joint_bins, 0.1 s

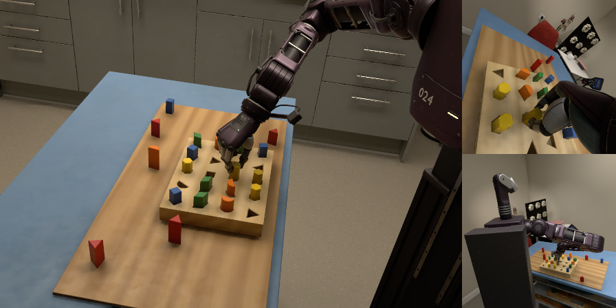R joints -19 72 -17 129 30 -44 38, 344 -259 76, 0 -1 -100, 95 31 0, 8, tips 13 23 104, 14 50 106, 5 38 53, -8 35 47, -18 35 43. Torso joints 775. Base. Camera 676 475 675, -33 -75 -58, -93 35 8

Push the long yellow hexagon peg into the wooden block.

129 127 127 126 128 129 127 0 128 128 128 128 128 128 128 128 128 128 128 128 128 128 128 128 128 128 128
